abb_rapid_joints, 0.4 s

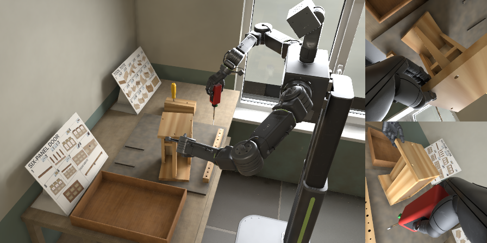R joints 87 57 -94 132 58 -56 44, 434 -104 1184, 1 1 -100, 77 64 2, 36, tips 12 15 104, 17 62 105, 2 64 105, -11 55 102, -24 60 92. L joints 53 63 -76 93 127 -45 101, 508 184 1104, 20 -98 0, 0 0 100, 9, tips 13 -27 104, 20 -49 106, 6 -49 105, -9 -35 47, -18 -35 42. Torso joints 937. Base. Camera 175 1445 2134, 21 -78 -58, -96 -28 2
T_ROB_R: MoveAbsJ [86.7,57.3,-94.4,132.5,58.0,-56.2,44.5], vmax, fine, tool0;
T_ROB_R: g_MoveTo 35.9;
T_ROB_R: Set_thumb [12.2,14.8,104.1];
T_ROB_R: Set_index [17.1,62.1,105.1];
T_ROB_R: Set_middle [1.9,64.5,104.9];
T_ROB_R: Set_ring [-11.2,54.9,102.3];
T_ROB_R: Set_little [-23.7,59.7,91.9];
T_ROB_L: MoveAbsJ [53.0,62.7,-76.0,93.0,127.2,-45.2,101.3], vmax, fine, tool0;
T_ROB_L: g_MoveTo 9.0;
T_ROB_L: Set_thumb [13.1,-27.5,103.8];
T_ROB_L: Set_index [20.4,-49.0,106.2];
T_ROB_L: Set_middle [5.6,-49.2,105.2];
T_ROB_L: Set_ring [-8.8,-35.3,46.7];
T_ROB_L: Set_little [-18.4,-35.1,42.4];
Set_torso [936.6];
Set_base [0.0,0.0,0.0];

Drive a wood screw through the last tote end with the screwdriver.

T_ROB_R: MoveAbsJ [101.6,55.5,-87.2,131.1,79.3,-64.3,40.6], vmax, fine, tool0;
T_ROB_R: g_MoveTo 21.0;
T_ROB_R: Set_thumb [17.0,60.6,81.2];
T_ROB_R: Set_index [16.8,30.2,92.0];
T_ROB_R: Set_middle [4.0,42.5,95.3];
T_ROB_R: Set_ring [-8.9,60.5,103.6];
T_ROB_R: Set_little [-23.6,59.6,91.9];
T_ROB_L: MoveAbsJ [52.4,62.7,-75.2,93.2,126.9,-45.4,101.4], vmax, fine, tool0;
T_ROB_L: g_MoveTo 0.0;
T_ROB_L: Set_thumb [21.2,-73.0,69.2];
T_ROB_L: Set_index [13.2,-18.8,88.0];
T_ROB_L: Set_middle [3.0,-23.4,88.1];
T_ROB_L: Set_ring [-8.5,-35.1,46.9];
T_ROB_L: Set_little [-17.8,-34.7,42.8];
Set_base [0.0,0.1,0.0];
